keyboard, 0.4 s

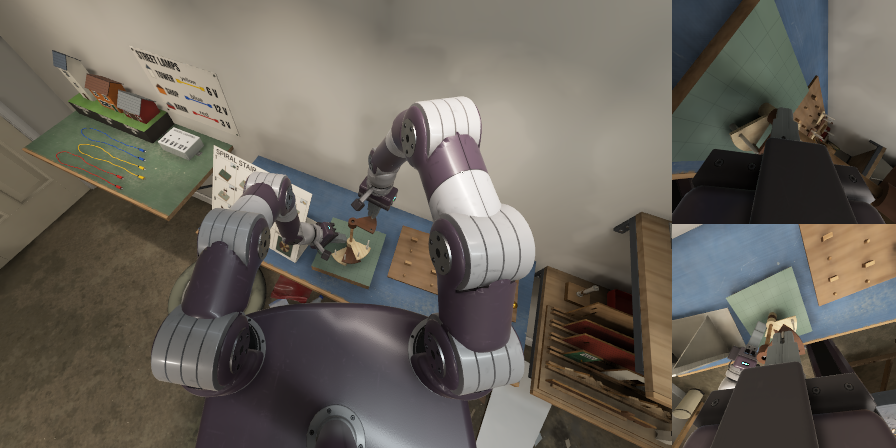R 114 727 460, 0 100 0, 84 0 -54, 4. L 24 905 461, 70 67 24, 63 -74 23, 0. Base. Camera 1007, 0 87 50, 100 0 0

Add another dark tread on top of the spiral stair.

R> f34 x4
